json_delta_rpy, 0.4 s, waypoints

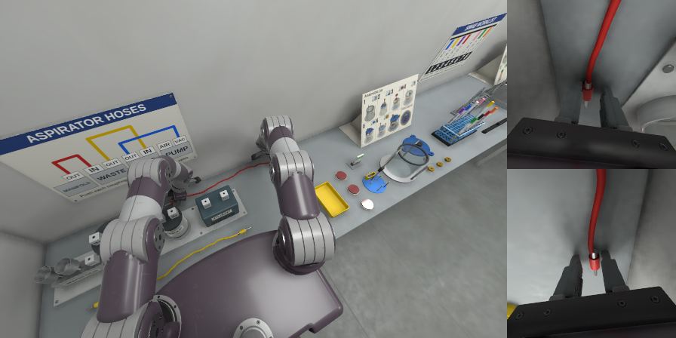R 521 -436 18, 4 -41 -91, 100 -2 5, 31. L 527 119 19, 8 41 -91, -100 2 -8, 30. Base. Camera 4 -33 867, 51 -25 -82, -45 -89 0

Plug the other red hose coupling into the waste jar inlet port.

{"right": {"position": {"x": 3.7, "y": -0.2, "z": -3.1}, "rotation": {"roll": 0.1, "pitch": -0.2, "yaw": 0.1}, "grip": 0.00}, "left": {"position": {"x": 3.1, "y": 0.5, "z": -1.9}, "rotation": {"roll": -0.1, "pitch": -0.3, "yaw": 0.2}, "grip": 0.00}, "base": {"forward": 0.1, "left": 0.0, "turn_left": 0.0}}
